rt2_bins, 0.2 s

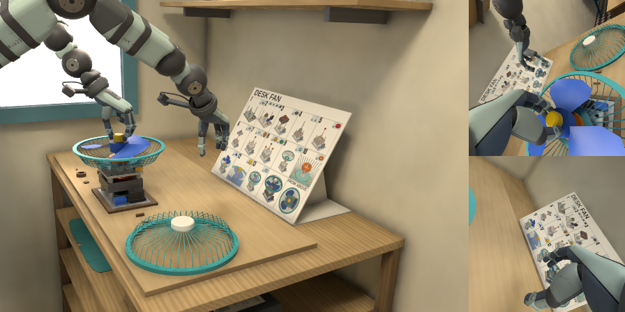R 618 -241 164, 0 0 -100, 91 41 0, 59, tips 12 3 104, 20 75 105, 5 75 105, -8 34 55. L 439 -76 175, 1 2 -100, -86 50 0, 20, tips 12 -22 105, 20 -55 106, 5 -53 105, -8 -36 47. Base. Camera 119 -1154 469, 50 81 -30, 86 -52 4

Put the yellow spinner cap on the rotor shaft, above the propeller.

0 128 128 128 128 128 128 68 128 128 128 128 128 128 128 128 128 128 128 128 128 129 127 128 128 128 197 126 136 130 129 121 130 128 124 129 128 128 128 128 128 128
